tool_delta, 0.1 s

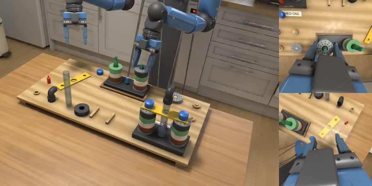R -227 549 1060, 10 87 -49, -98 0 -19, 65. L 56 576 938, -19 94 -29, -83 0 56, 55. Base. Camera 741, 5 60 80, 100 -8 0

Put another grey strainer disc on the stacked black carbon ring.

R500500500 L500500501500500500512 B500500500
